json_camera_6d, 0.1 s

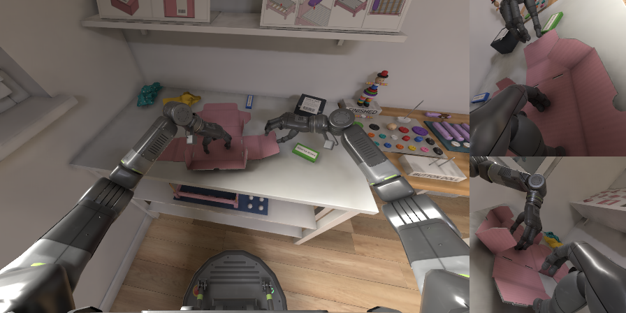R 152 -80 622, -50 38 78, -80 -54 -26, 45, tips 13 14 125, 24 74 125, 7 74 125, -10 40 66, -22 39 60. L -73 -33 655, 0 60 80, -94 28 -21, 68, tips 15 -7 124, 23 -91 125, 6 -88 124, -10 -41 65, -22 -39 58. Base. Head 0 46. Camera 515, 0 -61 -79
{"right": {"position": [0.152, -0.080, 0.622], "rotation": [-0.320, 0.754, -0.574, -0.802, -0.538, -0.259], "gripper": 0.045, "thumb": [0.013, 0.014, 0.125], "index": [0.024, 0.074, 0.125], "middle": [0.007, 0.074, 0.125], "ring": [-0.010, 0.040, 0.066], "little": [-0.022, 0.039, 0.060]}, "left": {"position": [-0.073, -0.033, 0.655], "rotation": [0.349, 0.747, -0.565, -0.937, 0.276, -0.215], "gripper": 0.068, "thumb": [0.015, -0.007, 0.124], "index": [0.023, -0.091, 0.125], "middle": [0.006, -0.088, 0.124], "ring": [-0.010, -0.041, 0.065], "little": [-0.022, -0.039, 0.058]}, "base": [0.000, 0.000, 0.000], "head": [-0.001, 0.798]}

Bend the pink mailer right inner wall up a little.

{"right": {"position": [0.127, -0.089, 0.610], "rotation": [-0.319, 0.752, -0.578, -0.799, -0.541, -0.263], "gripper": 0.034, "thumb": [0.016, 0.025, 0.124], "index": [0.023, 0.074, 0.125], "middle": [0.007, 0.074, 0.125], "ring": [-0.010, 0.040, 0.066], "little": [-0.021, 0.039, 0.060]}, "left": {"position": [-0.077, -0.018, 0.667], "rotation": [0.344, 0.741, -0.577, -0.939, 0.260, -0.226], "gripper": 0.075, "thumb": [0.015, -0.002, 0.124], "index": [0.024, -0.091, 0.125], "middle": [0.006, -0.092, 0.125], "ring": [-0.010, -0.041, 0.065], "little": [-0.021, -0.040, 0.058]}, "base": [0.000, 0.000, 0.000], "head": [0.000, 0.798]}
